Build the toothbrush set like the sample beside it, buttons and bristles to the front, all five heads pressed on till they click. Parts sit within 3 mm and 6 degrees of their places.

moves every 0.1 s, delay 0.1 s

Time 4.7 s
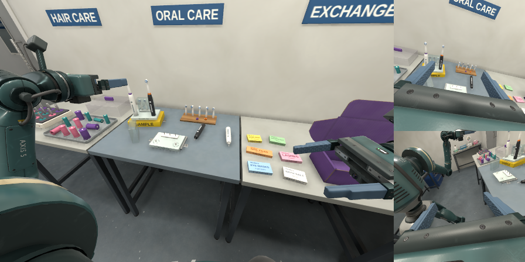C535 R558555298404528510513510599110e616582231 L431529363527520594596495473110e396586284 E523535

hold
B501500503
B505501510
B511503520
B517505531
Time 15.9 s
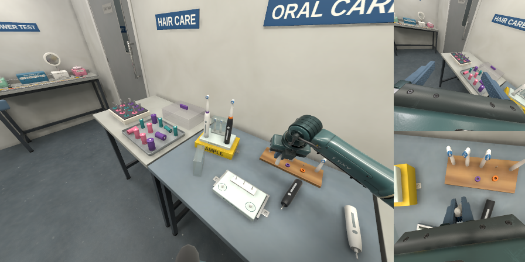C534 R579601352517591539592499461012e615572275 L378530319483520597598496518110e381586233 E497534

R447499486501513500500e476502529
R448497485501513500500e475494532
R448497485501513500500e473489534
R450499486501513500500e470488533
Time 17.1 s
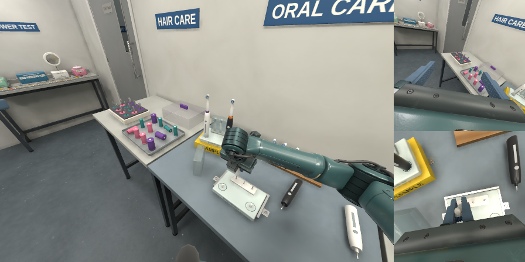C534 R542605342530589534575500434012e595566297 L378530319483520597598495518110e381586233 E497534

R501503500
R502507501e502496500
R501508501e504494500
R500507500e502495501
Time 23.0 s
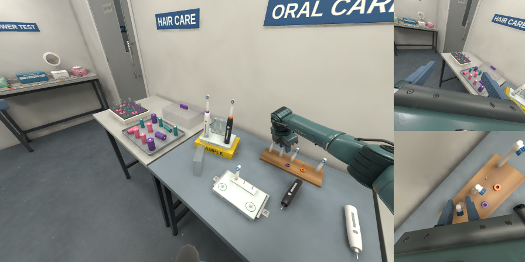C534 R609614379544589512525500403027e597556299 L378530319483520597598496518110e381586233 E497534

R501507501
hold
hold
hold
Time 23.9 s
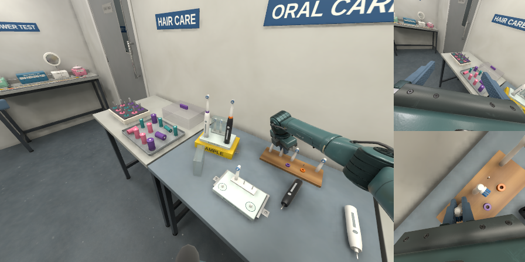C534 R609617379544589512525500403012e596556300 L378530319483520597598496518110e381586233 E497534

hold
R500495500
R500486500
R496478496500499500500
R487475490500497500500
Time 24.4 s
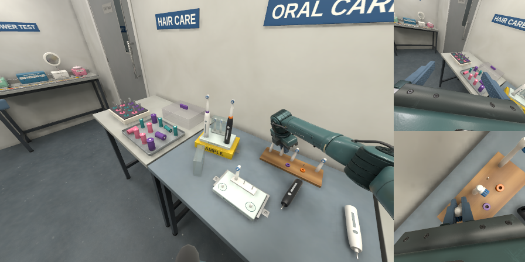C534 R609613379544589512525500403012e598554299 L378530319483520597598496518110e381586233 E497534

R476478483500493500500
R464487475499490501500
R457494470499488501500e518496486
R455496469499488501500
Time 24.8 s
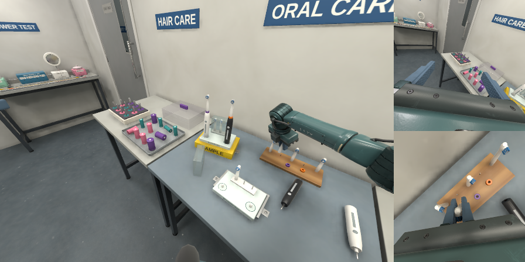C534 R599605372542589516534501406012e605553295 L378530319483520597598496518110e381586233 E497534

R455496468499487501500
R455497468499487501500
R455496469499487501500
R455496469499488500500
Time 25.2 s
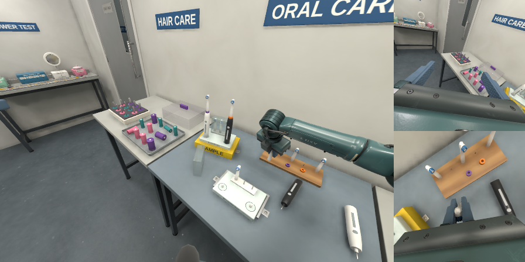C534 R578603357537590524553501415012e610552290 L378530319483520597598496518110e381586233 E497534

R455496469500488500500
R455496469500487500500
R457498471500487500500
R462503474500489499500
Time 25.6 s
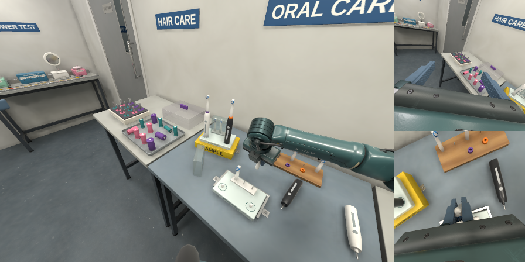C534 R559601344532589531568501427012e607554293 L378530319483520597598496518110e381586233 E497534

R472509481500493499500
R486515490500496500500
R496514497e499503500
hold
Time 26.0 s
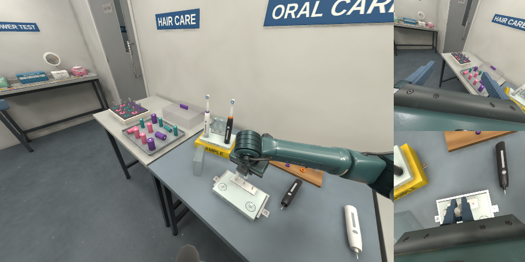C534 R549606337530589534575500434012e604557295 L378530319483520597598495518110e381586233 E497534

hold
hold
R500502500
R500504499
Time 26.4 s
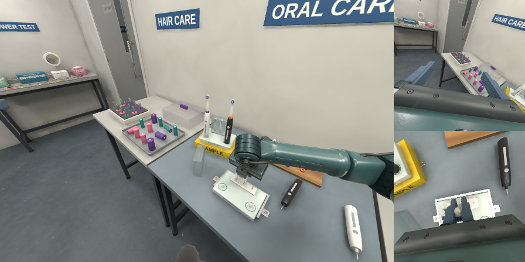C534 R549606337530589534575501434012e604556295 L378530319483520597598496518110e381586233 E497534

R500507499
R500507500
R500507500
R500507500
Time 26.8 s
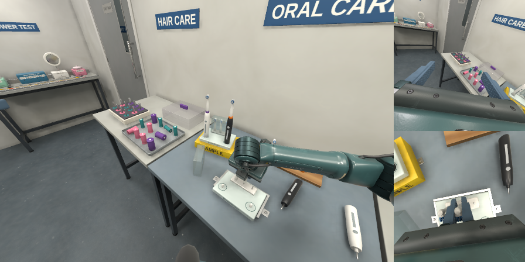C534 R549609337530589534575500434012e604558294 L378530319483520597598496518110e381586233 E497534

hold
hold
hold
R500505501
R500509501
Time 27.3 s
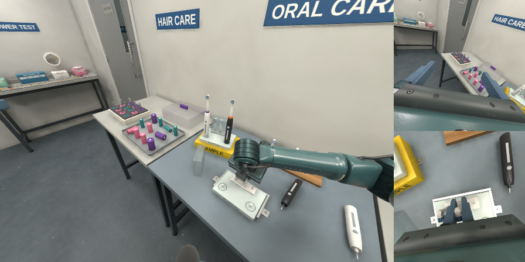C534 R549610337530589534575500434012e603558294 L378530319483520597598495518110e381586233 E497534

R500511500
R500511500
R500514501
R500514501
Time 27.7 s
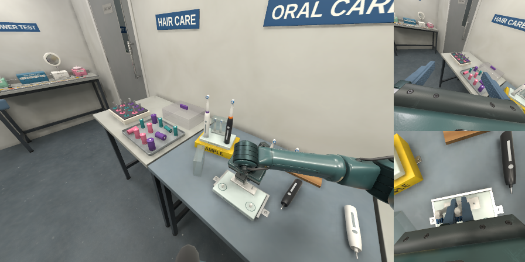C534 R549612337530589535575501434012e603559294 L378530319483520597598495518110e381586233 E497534

hold
hold
R500510500
R500506500
R500503500
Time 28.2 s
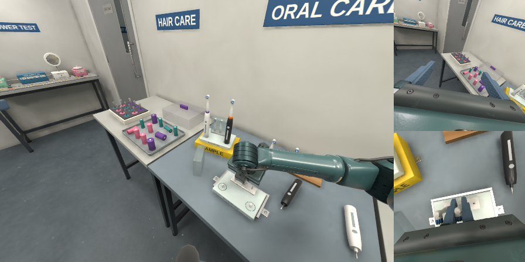C534 R549612337530589535575500434012e603559294 L378530319483520597598495518110e381586233 E497534

R500500500
hold
R500499501
hold
hold
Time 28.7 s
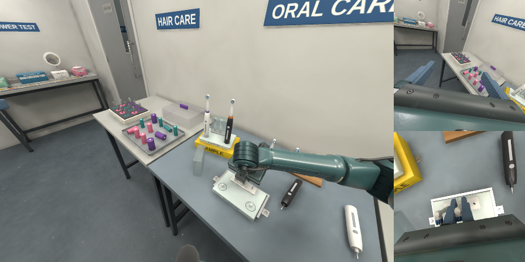C534 R549612337530589534575500434012e603559294 L378530319483520597598495518110e381586233 E497534

R500499500500500500510
hold
hold
hold
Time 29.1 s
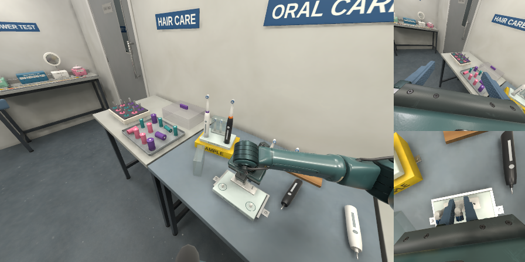C534 R549612337530589534575500434022e603559294 L378530319483520597598496518110e381586233 E497534

R500496500
R500488500
R501476501
R503466502
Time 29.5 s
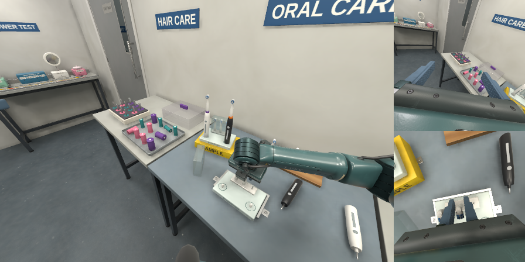C534 R549607337530589534575500434022e604557294 L378530319483520597598496518110e381586233 E497534

R510467511500498500500
R522478524500495500500
R532490533500493500500
R537496538500492500500
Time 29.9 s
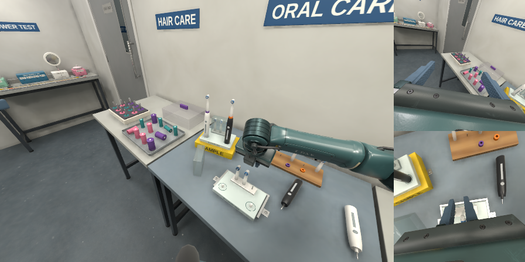C534 R557597346527589536579500439022e609551292 L378530319483520597598496518110e381586233 E497534

R537498539500492500500e513491489
R537498539500492500500e510492491
R538499539500491499500e507493494
R537500539500491499500e504498496
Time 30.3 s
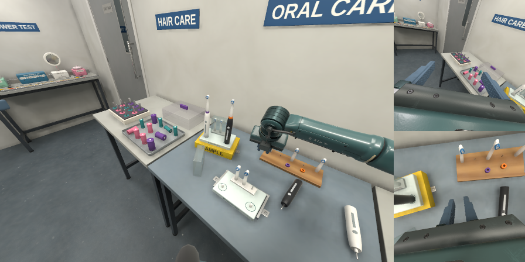C534 R573596363523590538586500449022e613548288 L378530319483520597598496518110e381586233 E497534

R537499539501492500500e501499499
R537499539501492500500
R536500538501492499500
R532502535500492499500
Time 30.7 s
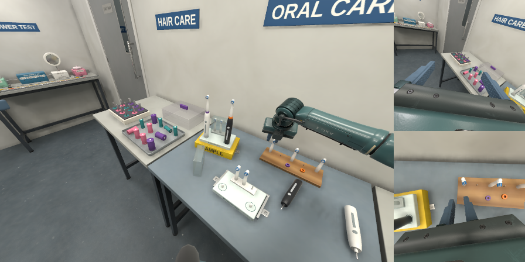C534 R590596379518589541592500460022e612548289 L378530319483520597598496518110e381586233 E497534

R524507527500494500500
R512513514501497500500
R503514505
R500507501
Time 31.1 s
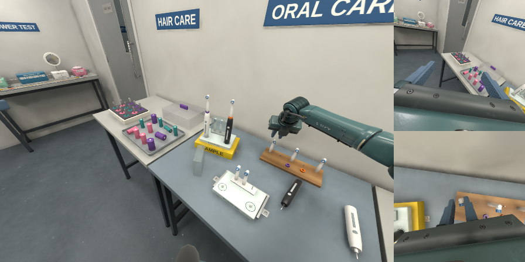C534 R596600386516589543594500465022e609549291 L378530319483520597598496518110e381586233 E497534

hold
hold
hold
R501507501500500500506
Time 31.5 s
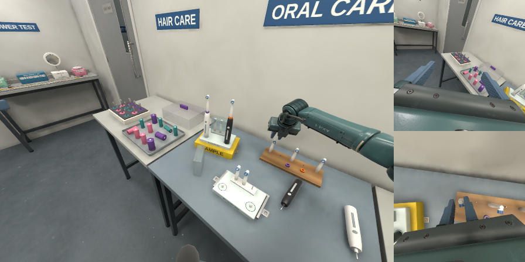C534 R596600386516589543594500465022e609550291 L378530319483520597598496518110e381586233 E497534

R502514502499501500500
R502523504
R501527505
R502527505
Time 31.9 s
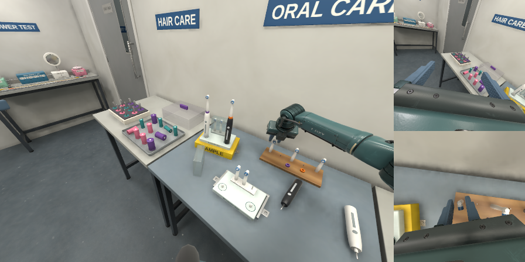C534 R597609388516589542593500464028e607553293 L378530319483520597598495518110e381586233 E497534

R501521504
R501516503
R501512502
R500507501
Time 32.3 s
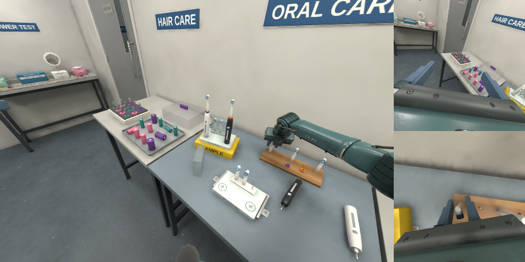C534 R598617389516589542593500464028e604556294 L378530319483520597598496518110e381586233 E497534

hold
hold
R500500500500500500472
hold
hold
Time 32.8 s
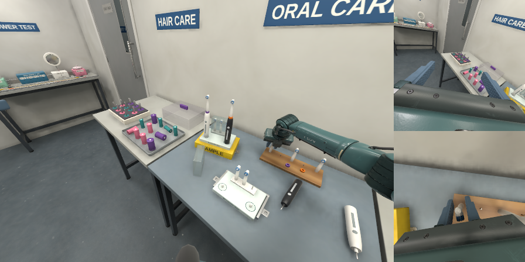C534 R598617389516589542593500464023e604556294 L378530319483520597598496518110e381586233 E497534

hold
R500498500
R500491500
R500481500
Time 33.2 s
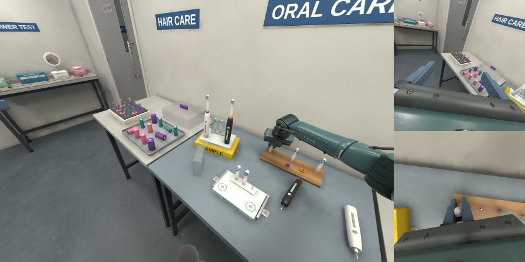C534 R598617389516589542593500464012e604556294 L378530319483520597598496518110e381586233 E497534

R500468500
R500457500
R501453500
R501455500
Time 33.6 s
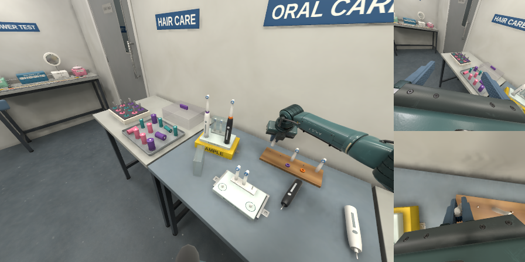C534 R598604389516589542593500464012e606551294 L378530319483520597598496518110e381586233 E497534

R500466500
R499477500
R500489500
hold
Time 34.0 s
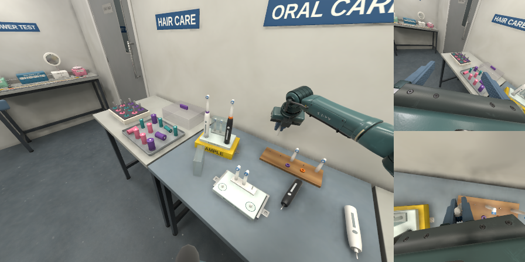C534 R598589389516589542593500464012e607545294 L378530319483520597598495518110e381586233 E497534

hold
hold
B499501495
B498502481
R500500500 B497504463
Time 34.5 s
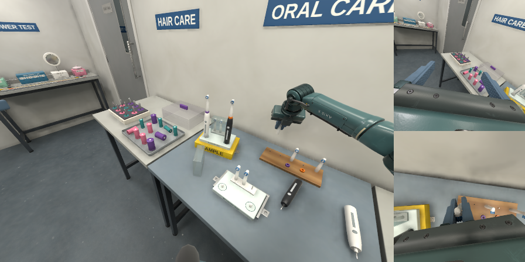C534 R598589389516589542593500464012e608545293 L378530319483520597598495518110e381586234 E497534

B496507449
B495508442
B495507443
B496506452
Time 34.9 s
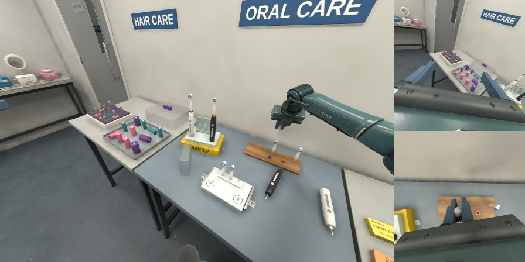C534 R598588389516589542593500464012e608545292 L378530319483520597598495518110e381586235 E497534

B497504468
hold
hold
hold
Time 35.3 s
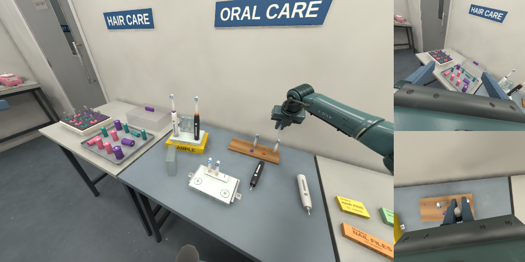C534 R598588389516589542593500464012e607545294 L378530319483520597598496518110e381586233 E497534

hold
hold
R493500495
R484501489500501500500
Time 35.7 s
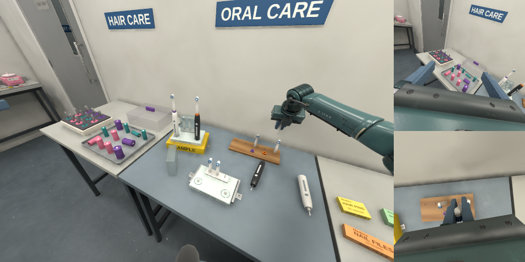C534 R597588389516589542593500464012e607545294 L378530319483520597598496518110e381586233 E497534

R474504482
R465506476500502500500
R459508473500502500500
R456508471499503500500
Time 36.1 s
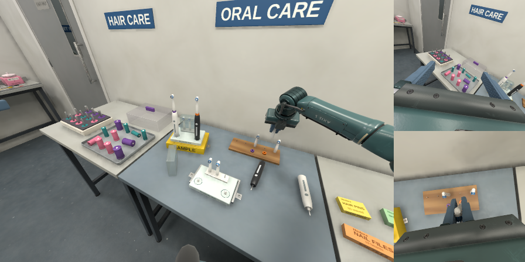C534 R585590381518589542593500462012e610547291 L378530319483520597598496518110e381586233 E497534

R456508470499503501500
R456509470500502501500
R456509471500502500500
R455508471499502500500
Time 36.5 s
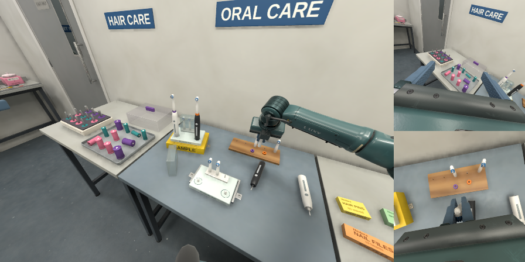C534 R566594368519589541591500459012e608550293 L378530319483520597598496518110e381586233 E497534

R455508471499502500500
R456508471500503500500e482505513
R456508471e479505514
R457508471500502501500e476508514
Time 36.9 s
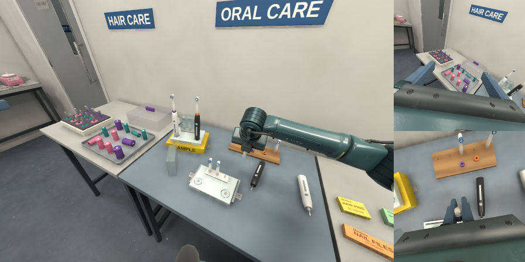C534 R547597356521589541590500455012e600552298 L378530319483520597598496518110e381586233 E497534

R461512474500502501500e475510513
R468515479500502500500
R481518487
R493517495
